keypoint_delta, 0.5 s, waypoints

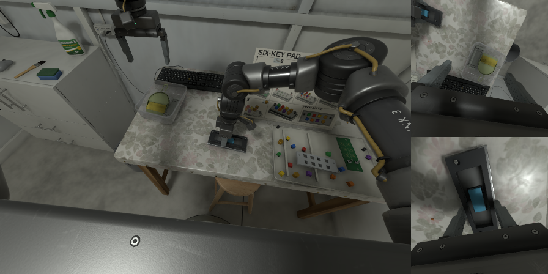R 85 565 379, -1 100 0, -27 0 -96, 57. L -181 277 487, 0 100 0, -100 0 10, 110. Base. Camera 602, 0 83 56, 100 0 0

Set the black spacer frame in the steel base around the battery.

R500509500498501493502501508 L500500500 B500500500
